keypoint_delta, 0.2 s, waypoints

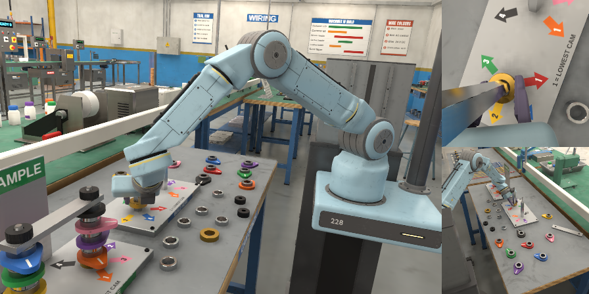R -160 359 756, -15 77 62, 97 0 23, 40. Camera 404, 2 27 96, 100 -6 0

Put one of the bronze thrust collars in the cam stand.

R501513500488498500515498506
